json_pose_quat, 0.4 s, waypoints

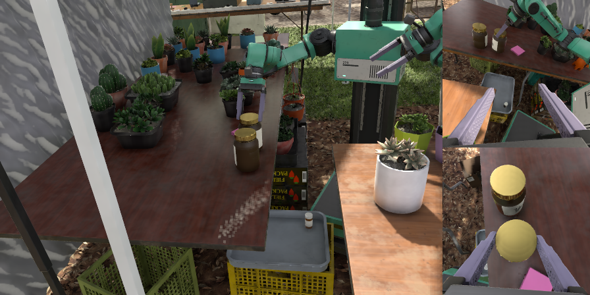R 571 -290 881, 46 7 -89, 15 -99 0, 70. L 333 81 1026, 20 -78 -59, -83 -46 32, 80. Camera 1686 333 1443, -73 -50 -47, -52 85 -10
{"right": {"position": [0.571, -0.290, 0.881], "rotation": [0.017, -0.968, -0.071, -0.238], "gripper": 0.070}, "left": {"position": [0.333, 0.081, 1.026], "rotation": [0.345, 0.802, -0.390, 0.292], "gripper": 0.080}}

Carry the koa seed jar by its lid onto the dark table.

{"right": {"position": [0.570, -0.290, 0.876], "rotation": [0.016, -0.968, -0.071, -0.239], "gripper": 0.060}, "left": {"position": [0.333, 0.082, 1.025], "rotation": [0.345, 0.802, -0.390, 0.293]}}
